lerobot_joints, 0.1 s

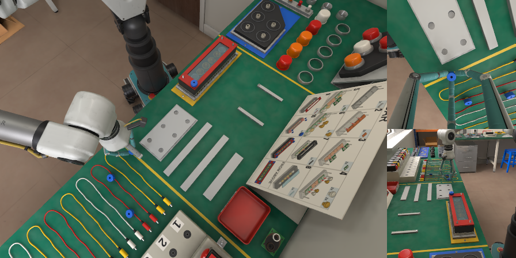R joints 115 56 -119 107 -85 74 -96, 496 -233 809, 0 0 -100, 81 -59 0, 20, tips 0 -16 199, 14 9 200, -14 8 199. Torso joints 255. Base. Camera 757 -139 1483, -31 17 -93, 50 87 -1
{"j1.pos": 114.7, "j2.pos": 56.3, "j3.pos": -118.7, "j4.pos": 107.3, "j5.pos": -84.9, "j6.pos": 73.8, "j7.pos": -96.0, "grip.pos": 11, "thumb_x.pos": 0.0, "thumb_y.pos": -16.2, "thumb_z.pos": 199.2, "index_x.pos": 14.0, "index_y.pos": 8.5, "index_z.pos": 199.7, "middle_x.pos": -13.7, "middle_y.pos": 8.3, "middle_z.pos": 199.2, "t1.pos": 255.0, "forward.pos": 0.0, "left.pos": 0.0, "turn_left.pos": 0.0}

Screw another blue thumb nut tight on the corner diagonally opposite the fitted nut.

{"j1.pos": 118.5, "j2.pos": 55.2, "j3.pos": -115.6, "j4.pos": 109.5, "j5.pos": -81.2, "j6.pos": 78.8, "j7.pos": -96.3, "grip.pos": 3, "thumb_x.pos": 0.0, "thumb_y.pos": -8.1, "thumb_z.pos": 196.2, "index_x.pos": 2.8, "index_y.pos": 1.5, "index_z.pos": 195.4, "middle_x.pos": -3.7, "middle_y.pos": 2.2, "middle_z.pos": 195.3, "t1.pos": 255.1, "forward.pos": 0.1, "left.pos": 0.2, "turn_left.pos": 0.0}
